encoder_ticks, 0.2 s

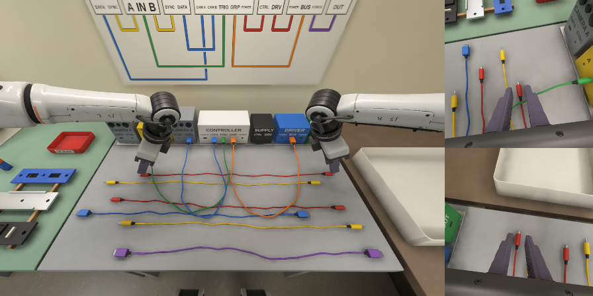R joints 98 44 -114 98 -104 96 -35, 471 -360 58, -1 -50 -86, -100 1 1, 25. L joints 96 30 -111 97 -100 98 -25, 467 259 56, 1 50 -87, 100 -2 0, 25. Torso joints 331. Base. Head 0 48. Camera 149 0 499, 67 0 -74, 0 -100 0
3159,2549,752,3166,859,3136,1650,25,3137,2391,781,3150,913,3164,1765,25,331,0,0,2048,2049,2594

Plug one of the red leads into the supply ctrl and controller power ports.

3138,2550,743,3160,840,3115,1655,25,3119,2397,771,3145,894,3146,1772,22,331,0,0,2048,2050,2593
